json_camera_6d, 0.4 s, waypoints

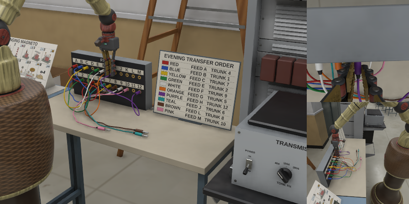R -214 -149 2082, 1 93 38, 85 19 -49, 12. Base. Camera 803, -1 -93 -36
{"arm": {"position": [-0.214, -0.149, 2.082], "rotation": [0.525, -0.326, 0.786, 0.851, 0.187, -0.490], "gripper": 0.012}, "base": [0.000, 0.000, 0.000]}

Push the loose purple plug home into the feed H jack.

{"arm": {"position": [-0.204, -0.159, 2.098], "rotation": [0.524, -0.349, 0.777, 0.851, 0.182, -0.492], "gripper": 0.000}, "base": [0.000, 0.000, 0.001]}
